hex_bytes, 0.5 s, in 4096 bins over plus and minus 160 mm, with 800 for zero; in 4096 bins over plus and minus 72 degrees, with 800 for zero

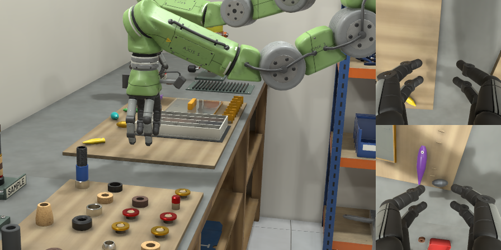R -118 396 2005, -1 100 5, -100 -1 -5, 47, tips 18 -31 146, 18 31 147, -18 31 147, -18 -31 147. L -87 392 1347, 0 100 0, -14 0 -99, 62, tips 18 40 146, 18 -38 146, -18 -37 146, -18 37 146. Base. Camera 1262, 1 26 96, 100 -3 0

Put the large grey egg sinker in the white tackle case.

7CF8237FF7FE7F682DA0D80080080080080080080080080080080080080083A7FD8027FA7CB7F98008008008007F17FD8007F27FE80080C7FE800800800
